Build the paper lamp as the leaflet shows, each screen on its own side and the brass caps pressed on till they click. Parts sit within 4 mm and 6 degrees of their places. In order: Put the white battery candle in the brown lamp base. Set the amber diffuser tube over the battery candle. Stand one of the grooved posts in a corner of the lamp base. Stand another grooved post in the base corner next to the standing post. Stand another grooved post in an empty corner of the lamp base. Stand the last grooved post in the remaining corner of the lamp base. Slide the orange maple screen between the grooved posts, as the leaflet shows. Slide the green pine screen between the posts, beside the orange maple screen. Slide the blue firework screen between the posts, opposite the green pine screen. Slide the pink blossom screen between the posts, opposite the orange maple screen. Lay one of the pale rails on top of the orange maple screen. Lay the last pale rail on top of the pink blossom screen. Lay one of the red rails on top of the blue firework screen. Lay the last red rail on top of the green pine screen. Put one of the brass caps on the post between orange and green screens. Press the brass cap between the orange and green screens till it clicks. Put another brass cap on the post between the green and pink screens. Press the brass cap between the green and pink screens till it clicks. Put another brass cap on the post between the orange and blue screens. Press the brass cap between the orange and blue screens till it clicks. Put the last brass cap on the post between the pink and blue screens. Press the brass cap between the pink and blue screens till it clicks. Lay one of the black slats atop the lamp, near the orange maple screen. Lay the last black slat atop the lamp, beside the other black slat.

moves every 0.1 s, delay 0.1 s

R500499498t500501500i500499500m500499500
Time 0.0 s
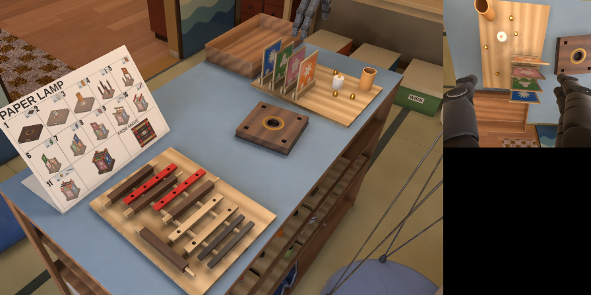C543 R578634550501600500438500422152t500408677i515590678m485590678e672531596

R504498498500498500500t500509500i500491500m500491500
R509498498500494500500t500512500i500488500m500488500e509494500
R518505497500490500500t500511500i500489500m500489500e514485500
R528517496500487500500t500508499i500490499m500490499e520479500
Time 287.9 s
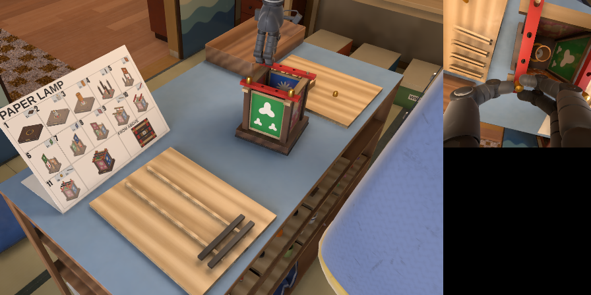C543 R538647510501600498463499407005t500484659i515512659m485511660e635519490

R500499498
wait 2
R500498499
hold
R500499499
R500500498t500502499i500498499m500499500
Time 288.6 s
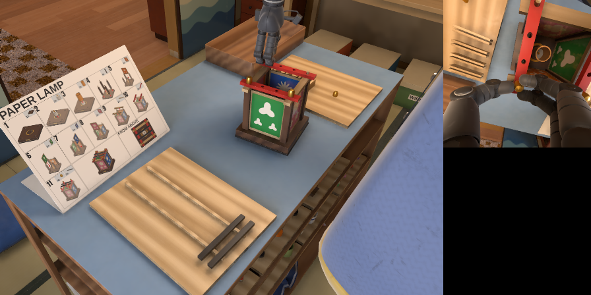C543 R538647510501600498463499407005t500484659i515512659m485511660e635519490

R500500498t500501500i500499500
Rt500499500i500501500m500501500
Rt500498500i500502500m500502500
Rt500496500i500504500m500504500
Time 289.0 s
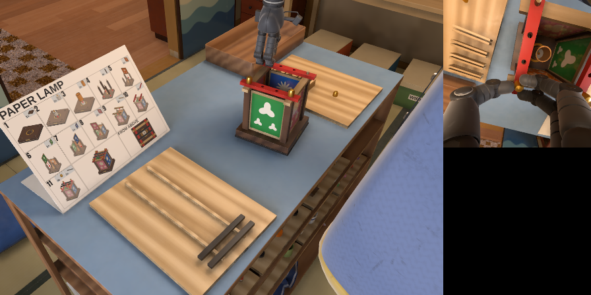C543 R538647510501600498463499407006t500484659i515513660m485511660e635519490

Rt500495500i500505500m500505500
Rt500495500i500507500m500509500
Rt500497500i500505500m500507500
hold
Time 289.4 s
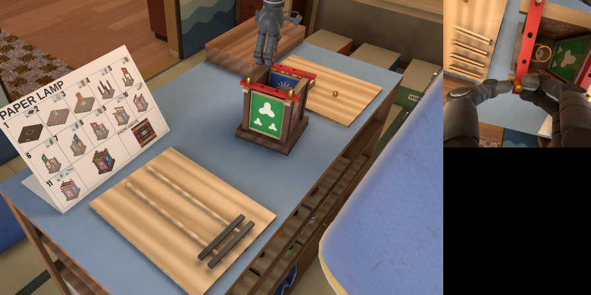C543 R538647510501600498463499407016t500479659i515518660m485517660e635519490

hold
R499497498
R499490497
R498483495
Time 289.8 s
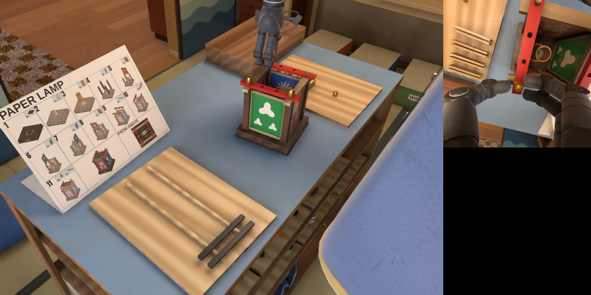C543 R538647510501600498463499407022t500477659i515521660m485521660e635519490

R497483491
R496488488
R496496489
R497503492
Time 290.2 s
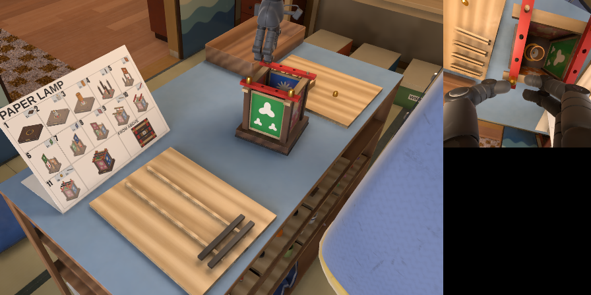C543 R537641506501600498463499407022t500477659i515521660m485521660e636517490

R499508495
R500508497
R500505498
hold
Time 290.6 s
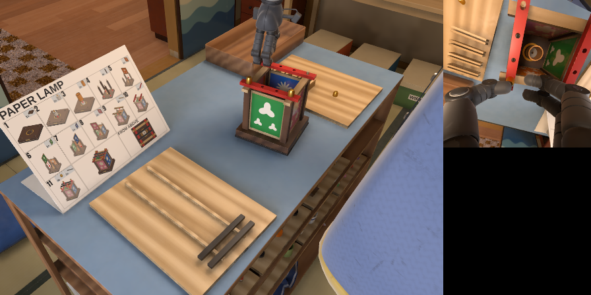C543 R536644505501600499463499407020t500479656i515521660m485521660e635518490

Rt500498503
hold
Rt500497504
hold
R501501498t500496505
R503491498500499500500t500496505e504493500
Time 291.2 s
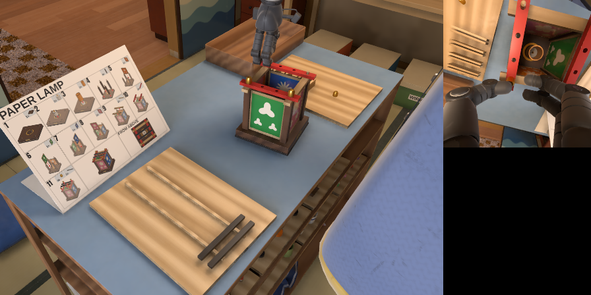C543 R536644505501600499463499407019t500479657i515521660m485521660e634518490

R507481500500498500500t500495504i500501500m500501500
R522481507500494501500t500497501
R539490513500491501500t500500498
R549499517500489500500
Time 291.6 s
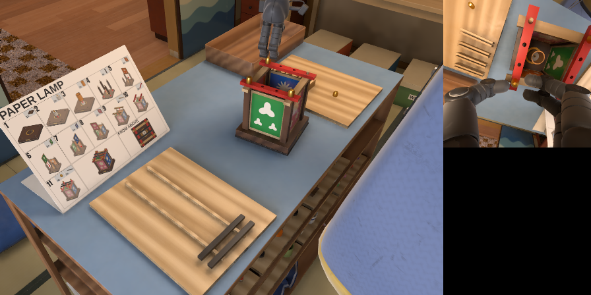C543 R543638508501600499468499405025t500474661i515522660m485522660e640514490

R550505518500490500500t500502498e537501492
R549510519500490500500e535503492
R548513518500490500500e536506491
R547515518500491500500e532507492
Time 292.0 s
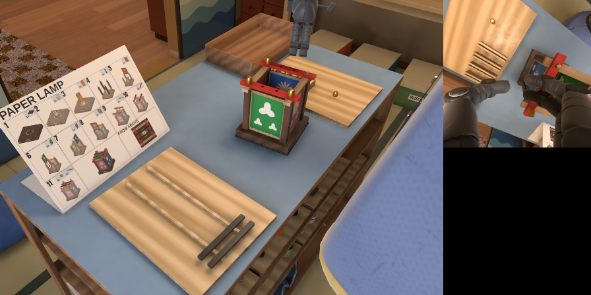C543 R564641516500600499483499401023t500476659i515522660m485522660e657514486

R547520517500491500500e530510491
R546521517501492500500e527509492
R546528515501492500500e524514491
R542528516501492500500
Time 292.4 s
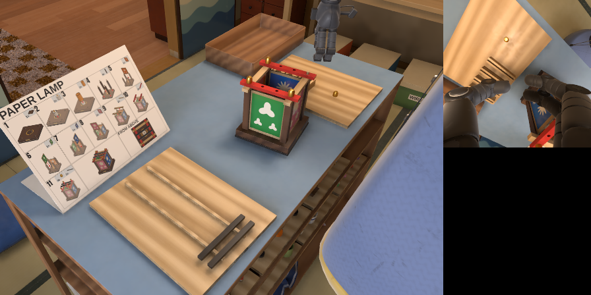C543 R584651524500600498496498400023t500476659i515522660m485522660e670518482

R539535513501492500500
R533536512501493500500
R529543509501494500500
R521544507501495500500e496519501
